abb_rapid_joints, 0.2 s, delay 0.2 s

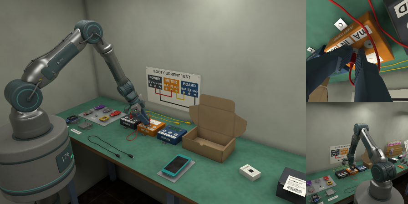R joints -48 52 106 -86 17 128, 487 407 923, 44 6 -90, -6 100 4, 10. Torso joints 334. Base. Camera 710 -890 1606, -13 91 -39, 99 11 -6
MoveAbsJ [-48.5,51.9,106.1,-85.8,16.9,128.3], vmax, fine, tool0;
g_MoveTo 10.4;
Set_torso [334.4];
Set_base [0.0,0.0,0.0];

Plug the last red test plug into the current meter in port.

MoveAbsJ [-45.2,52.0,101.3,-33.2,15.7,73.3], vmax, fine, tool0;
g_MoveTo 0.4;
